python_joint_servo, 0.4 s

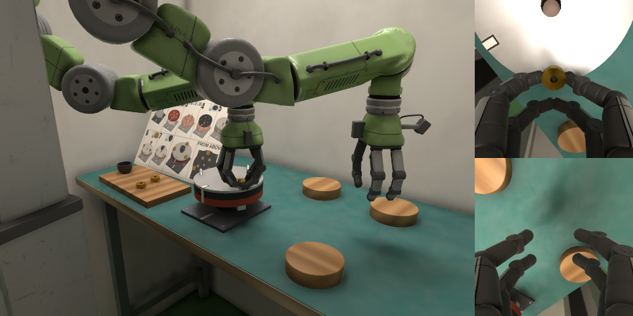R joints 38 -29 75 54 137 124 -115, 372 -429 141, 0 0 -100, -84 -55 0, 49, tips 18 -33 147, 18 33 146, -18 33 147, -18 -32 147. L joints -54 -5 43 63 45 -127 -121, 327 -149 111, 0 0 -100, 76 -65 0, 21, tips 18 18 146, 18 -19 146, -18 -5 141, -18 5 141. Torso joints 808. Base. Camera -303 -528 406, 81 50 -30, 52 -85 -2
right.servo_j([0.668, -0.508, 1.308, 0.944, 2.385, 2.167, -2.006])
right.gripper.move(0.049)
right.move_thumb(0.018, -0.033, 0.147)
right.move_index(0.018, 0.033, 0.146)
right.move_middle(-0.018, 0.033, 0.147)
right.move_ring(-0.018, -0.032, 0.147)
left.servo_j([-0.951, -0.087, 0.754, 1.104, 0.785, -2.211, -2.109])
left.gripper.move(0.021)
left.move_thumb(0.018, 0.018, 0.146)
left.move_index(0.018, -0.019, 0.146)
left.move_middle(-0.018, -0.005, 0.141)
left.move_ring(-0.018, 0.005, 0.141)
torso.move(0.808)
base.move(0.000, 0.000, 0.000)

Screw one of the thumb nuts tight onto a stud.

right.servo_j([0.669, -0.504, 1.306, 0.941, 2.386, 2.166, -2.006])
right.gripper.move(0.050)
right.move_ring(-0.018, -0.033, 0.147)
left.servo_j([-0.947, -0.098, 0.679, 1.220, 0.817, -2.264, -2.925])
left.gripper.move(0.006)
left.move_thumb(0.018, -0.008, 0.133)
left.move_index(0.019, 0.020, 0.125)
left.move_middle(-0.018, 0.017, 0.128)
left.move_ring(-0.018, -0.017, 0.128)
